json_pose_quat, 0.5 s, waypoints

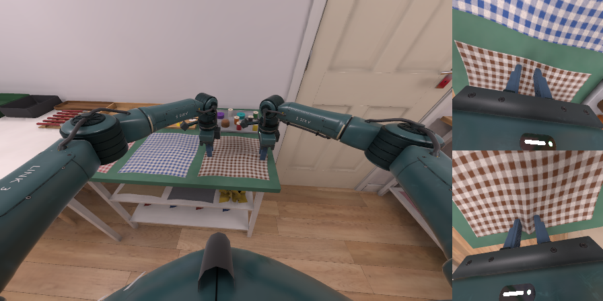R 557 -171 13, 0 -1 -100, 99 -11 0, 26. L 586 43 13, 0 0 -100, 99 -12 0, 25. Base. Camera 112 -4 435, 75 -3 -66, -4 -100 0
{"right": {"position": [0.557, -0.171, 0.013], "rotation": [0.004, 0.745, 0.667, -0.004], "gripper": 0.026}, "left": {"position": [0.586, 0.043, 0.013], "rotation": [0.001, -0.749, -0.662, -0.002], "gripper": 0.025}, "base": [0.000, 0.000, 0.000]}

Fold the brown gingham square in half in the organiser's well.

{"right": {"position": [0.558, -0.172, 0.010], "gripper": 0.008}, "left": {"position": [0.587, 0.043, 0.011], "rotation": [0.000, -0.749, -0.663, -0.002], "gripper": 0.008}}
